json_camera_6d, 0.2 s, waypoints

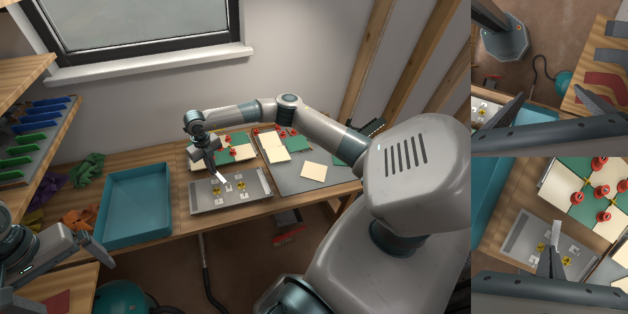R -96 59 924, 16 68 72, 80 -52 31, 3. L -340 275 467, 6 71 70, -76 49 -43, 128. Base. Camera 817, -6 -71 -70
{"right": {"position": [-0.096, 0.059, 0.924], "rotation": [-0.582, -0.526, 0.620, 0.798, -0.516, 0.311], "gripper": 0.003}, "left": {"position": [-0.340, 0.275, 0.467], "rotation": [0.653, 0.503, -0.567, -0.755, 0.494, -0.431], "gripper": 0.128}, "base": [0.000, 0.000, 0.000]}

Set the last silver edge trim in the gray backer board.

{"right": {"position": [-0.154, 0.085, 0.903], "rotation": [-0.386, -0.630, 0.673, 0.908, -0.390, 0.156], "gripper": 0.000}, "left": {"position": [-0.340, 0.274, 0.467], "rotation": [0.653, 0.503, -0.567, -0.755, 0.495, -0.430], "gripper": 0.128}, "base": [0.000, 0.000, 0.000]}
